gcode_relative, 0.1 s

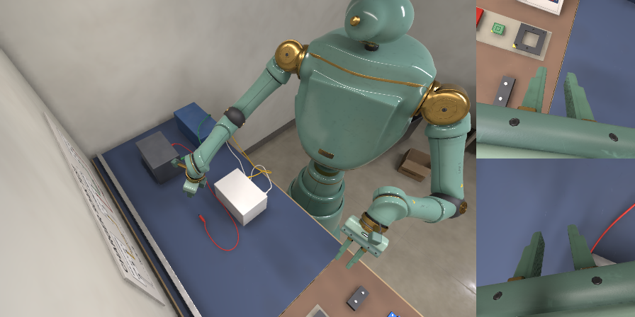R 527 -378 915, 9 -27 -96, -93 -37 2, 31. L 485 206 1015, 64 -11 -76, -17 -99 0, 24. Base. Camera 841 116 1778, -50 -39 -77, -58 81 -3

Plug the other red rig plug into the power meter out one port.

T1 G91 G1 X10.2 Y17.8 Z-12.1 A-0.3 B0.1 C-3.4 S31.4
